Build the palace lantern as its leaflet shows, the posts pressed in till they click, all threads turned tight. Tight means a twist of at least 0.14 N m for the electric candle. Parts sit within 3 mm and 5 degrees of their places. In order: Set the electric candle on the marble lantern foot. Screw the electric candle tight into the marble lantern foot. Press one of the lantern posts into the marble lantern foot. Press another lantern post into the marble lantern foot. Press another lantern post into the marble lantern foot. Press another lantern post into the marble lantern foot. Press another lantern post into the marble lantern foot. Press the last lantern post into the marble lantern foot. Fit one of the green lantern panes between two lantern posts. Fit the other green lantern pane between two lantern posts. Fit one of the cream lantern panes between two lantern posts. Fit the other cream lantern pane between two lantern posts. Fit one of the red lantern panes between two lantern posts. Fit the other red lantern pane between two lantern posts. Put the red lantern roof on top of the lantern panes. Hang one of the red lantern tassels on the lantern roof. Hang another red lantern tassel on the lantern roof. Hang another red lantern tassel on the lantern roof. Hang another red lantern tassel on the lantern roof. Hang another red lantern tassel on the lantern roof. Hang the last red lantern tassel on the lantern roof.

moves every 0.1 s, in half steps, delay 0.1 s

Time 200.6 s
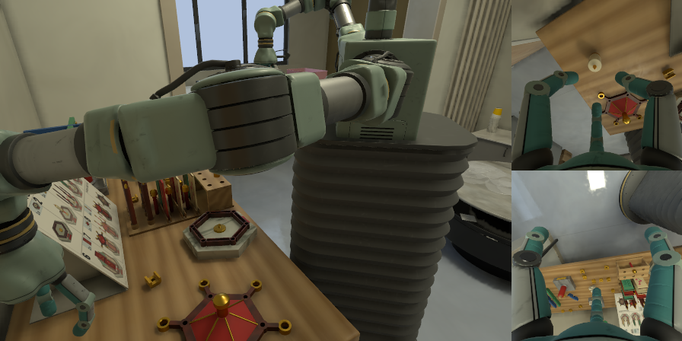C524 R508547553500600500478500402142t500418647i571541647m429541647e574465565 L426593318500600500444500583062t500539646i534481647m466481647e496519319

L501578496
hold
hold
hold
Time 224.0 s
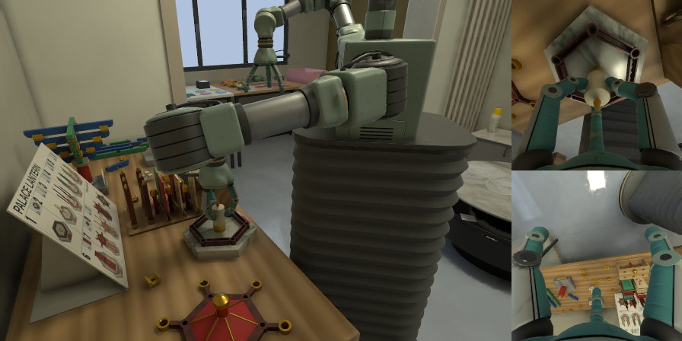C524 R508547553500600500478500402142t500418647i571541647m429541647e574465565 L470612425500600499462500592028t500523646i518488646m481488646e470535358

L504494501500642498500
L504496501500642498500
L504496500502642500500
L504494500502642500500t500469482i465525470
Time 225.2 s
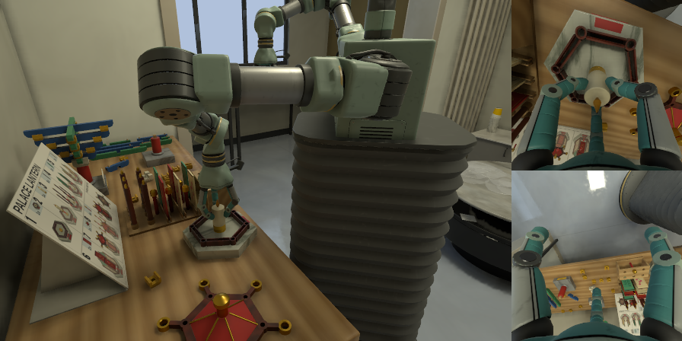C524 R508547553500600500478500402142t500418647i571541647m429541647e574465565 L470612425500600500594500465028t500523646i518488646m481488646e467516366

L504494498498636500500
L504494498498600500500i466526470
hold
L504494498500522500500
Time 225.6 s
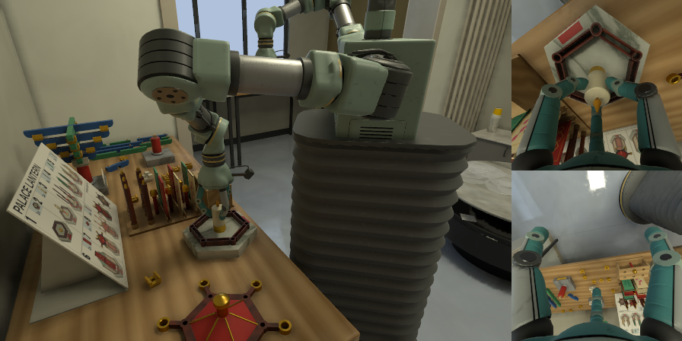C524 R508548553500600500478500402142t500418647i571541647m429541647e574465565 L470612425500600500547500412028t500523646i518488646m481488646e466510369

hold
hold
hold
L504496498500498500500t500483493i481515488m520512489
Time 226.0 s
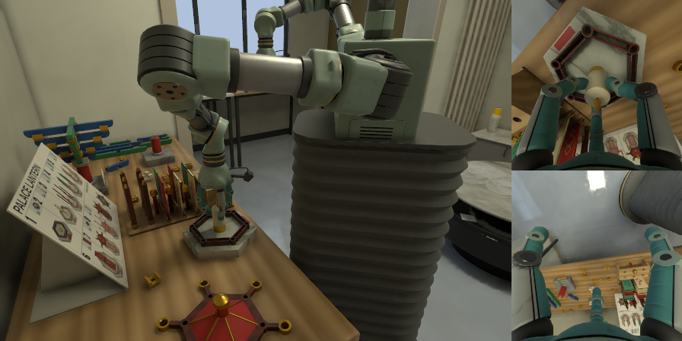C524 R508548553500600500478500402142t500418647i571541647m429541647e574465565 L470612425500600500538500407028t500523646i518488646m481488646e467510370

L504496498500492500500t500501500i499500500m501500500
L504496498500472500500t500501500i501499500m499499500e500502498
L504498498500448500500t500502500i502499500m498499500
L502498498500412500500t500503499i503499499m498499499
L502498498500384500500t500506500i506497500m496499500
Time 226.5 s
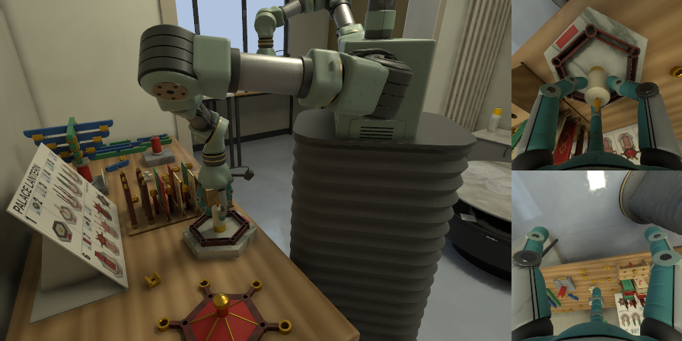C524 R508548553500600500478500402142t500418647i571541647m429541647e574465565 L470612425500600500548500412034t500525647i520487647m478486647e467510370

L500498498500366500500t500504500m495499500
L502498498500358500500i504498500
L502498498500356500500i502500500m498500500
L502498498500354500500
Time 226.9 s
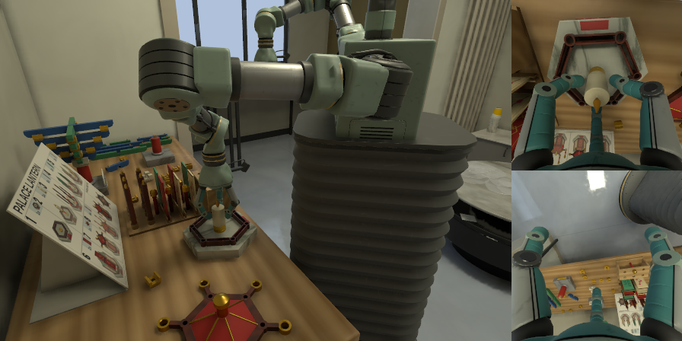C524 R508548553500600500478500402142t500418647i571541647m429541647e574465565 L470612425500600500591500460044t500530646i525484647m474485647e467515366

L502498498500354500500
L502498498500354500500
L502498498500354500500
L502498498500354502500
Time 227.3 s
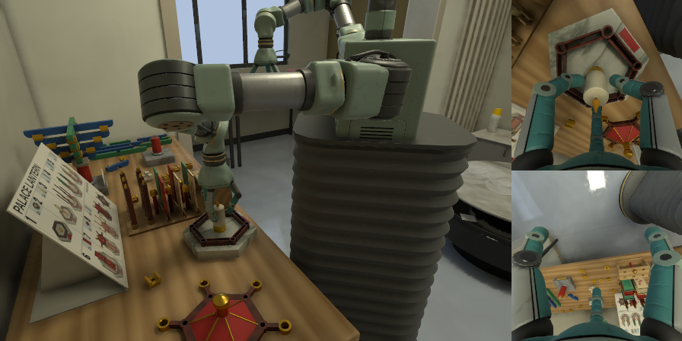C524 R508548553500600500478500402142t500418647i571541647m429541647e574465565 L470612425501600500593500537044t500530646i526485647m473485646e467521363

L502498498500354502500
L502498500500354502500
L502498500500354500500
L500498500500354500500
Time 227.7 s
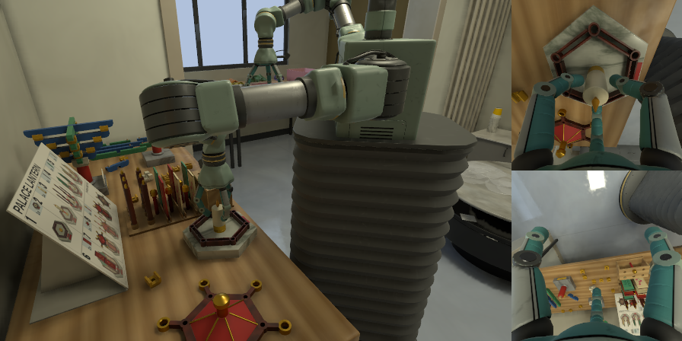C524 R508547553500600500478500402142t500418647i571541647m429541647e574465565 L470612425500600500539500592044t500530646i526485647m473485646e468528360

L502498498500354500500
L502498498500354500500
L502498498500354500500
L502498498500354500500
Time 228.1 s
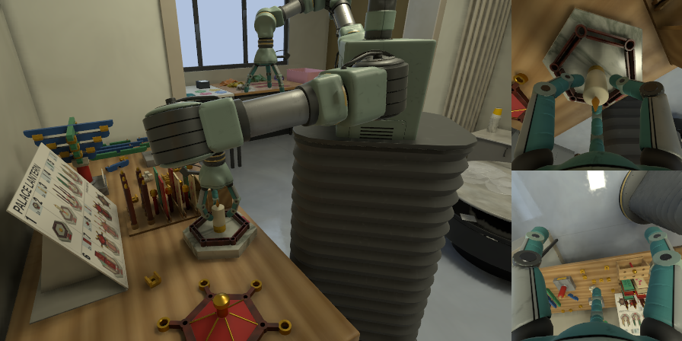C524 R508547553500600500478500402142t500418647i571541647m429541647e574465565 L470612425500600500462500592044t500530646i526485647m473485646e470535358

L502498498500354502500
L502498498500354502500
L502498500500354502500
L502498500500354500500
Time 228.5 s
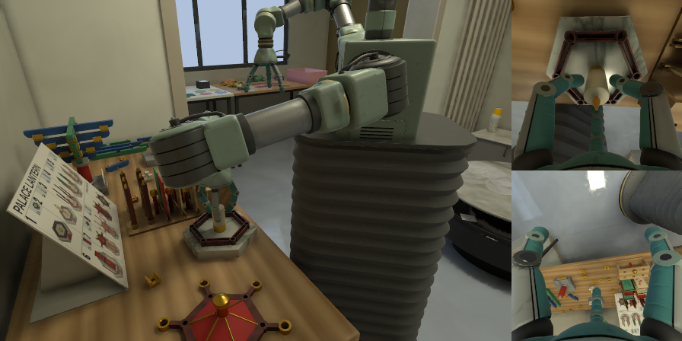C524 R508547553500600500478500402142t500418647i571541647m429541647e574465565 L470612425500600500407500537044t500530646i526485647m473485646e472542356

L502498500500354500500
L502498498500354500500
L502498498500354500500
L502498498500354500500
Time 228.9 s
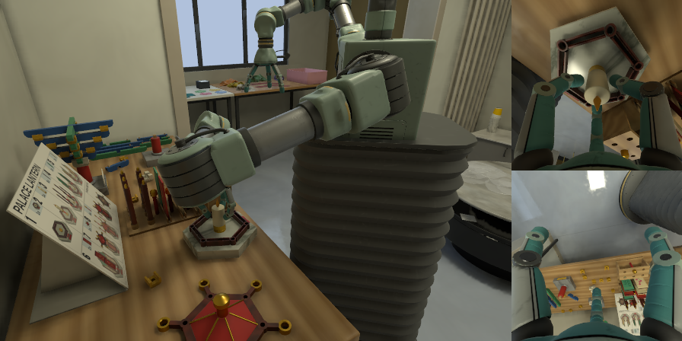C524 R508547553500600500478500402142t500418647i571541647m429541647e574465565 L470612425500600500408500460044t500530646i526485647m473485646e474550355

L502498500500354500500e513538504
L502498500500362500500e508526503
L502498500500398500500
hold
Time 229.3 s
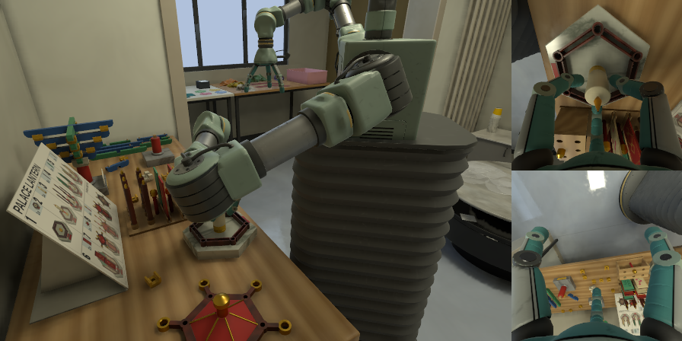C524 R508547553500600500478500402142t500418647i571541647m429541647e574465565 L470612425500600500464500407044t500530646i526485647m473485646e476556356

hold
hold
hold
L502498498
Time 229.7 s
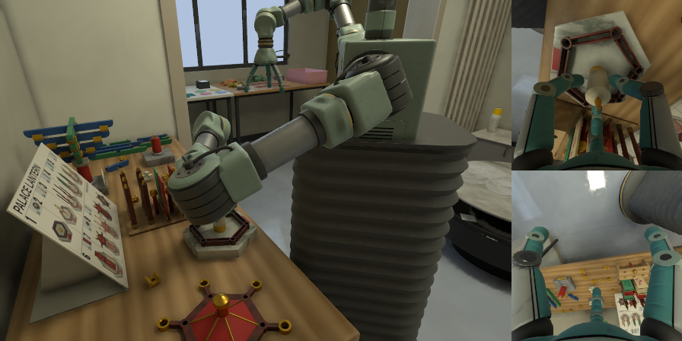C524 R508547553500600500478500402142t500418647i571541647m429541647e574465565 L470612425500600500488500401044t500530646i526485647m473485646e476557356

Lt500495500i496503500m504502500
hold
L502498498500502500500t500495500i496503500m504502500
L502498498500504502500t500500501i495502500m504502500
Lt500501500i495502500m504502500
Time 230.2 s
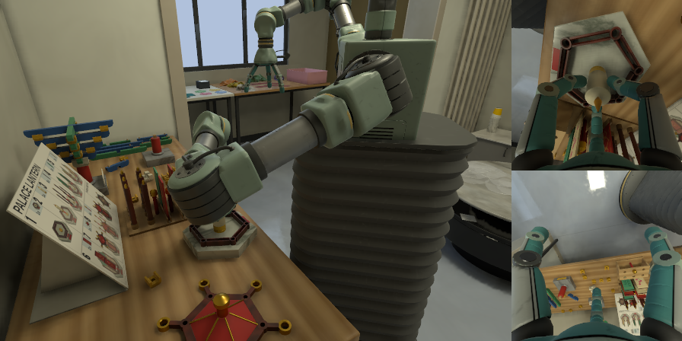C524 R508547553500600500478500402142t500418647i571541647m429541647e574465565 L470612425500600500488500401036t500526647i522488647m477487646e476557356

L502498500500504500500i495502500m504502500
L502498498500504500500t500493497i493504497m506503497
Lt500480492i479512488m521512488
L502498498502514500500t500471485i467519475m533519476
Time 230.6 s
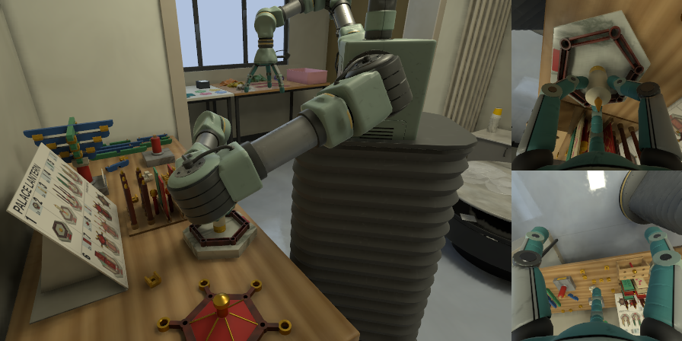C524 R508547553500600500478500402142t500418647i571541647m429541647e574465565 L470612425500600499486499401032t500526646i519489647m479488646e476557356

L502498498502530500500t500469483i464521471m536521472
L500496500500560500500
L500496500500592500500m536520473
L500496500500618500500
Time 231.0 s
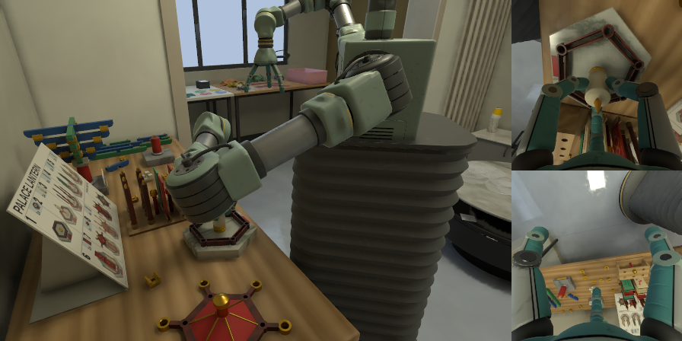C524 R508547553500600500478500402142t500418647i571541647m429541647e574465565 L470612425500600500468500405029t500523646i518489646m480489646e476556355

L500496500500632500500
L500496500500638500500
L500496500502640500500
L502496500502642500500
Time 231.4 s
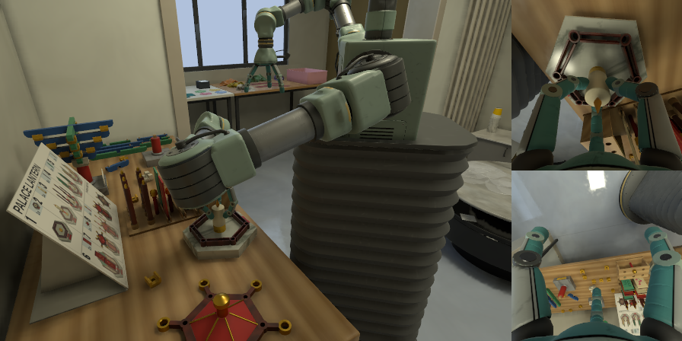C524 R508547553500600500478500402142t500418647i571541647m429541647e574465565 L470612425500600499414500449029t500523646i518489646m480489646e474549356

L502496502502642500500
L502496502500642502500
L502496502500640500500
L502496502500640500500
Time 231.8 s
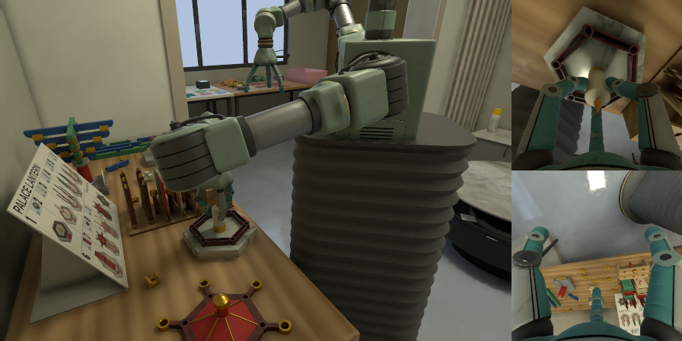C524 R508547553500600500478500402142t500418647i571541647m429541647e574465565 L470612425500600500403500522029t500523646i518489646m480488646e472542356

L502496502500640500500
L504496501500642500500
L504496501500642500500
L504496501500642500500e488450520
